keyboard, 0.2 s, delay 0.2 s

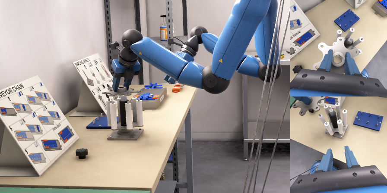R 86 309 1910, -59 78 -22, -35 0 94, 36. L -108 299 1738, -26 81 52, 90 0 44, 36. Base. Camera 517, -1 19 98, 100 5 0

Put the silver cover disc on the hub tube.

L> f4 w33 e3 x9
